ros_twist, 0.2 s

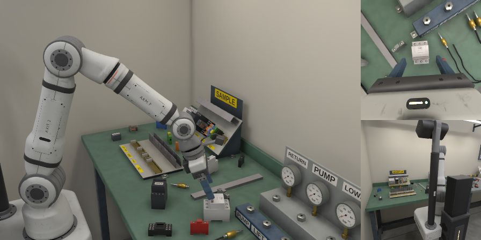R 523 -204 990, 33 -17 -93, -46 -89 1, 80. Base. Camera 24 -1026 1595, 41 84 -37, 90 -44 -1

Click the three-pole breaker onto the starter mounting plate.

twist: {linear: {x: 0.025, y: -0.014, z: -0.077}, angular: {x: 0.04, y: 0.00, z: 0.00}}
gripper: {position: 0.080}
cmd_vel: {linear: {x: 0.000, y: 0.000}, angular: {z: 0.00}}
